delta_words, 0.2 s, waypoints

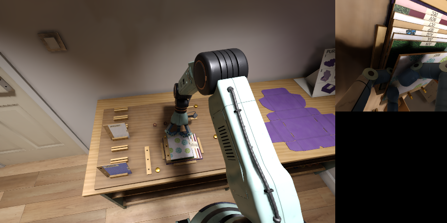R 53 728 404, -6 88 -48, -12 -48 -87, 21, tips 0 17 130, 16 12 107, -15 12 106. Base. Head -9 52. Camera 765, 0 78 62, 100 0 0

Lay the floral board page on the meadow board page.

R right 0 open 8t500513482i501498502m499497502 B500500500
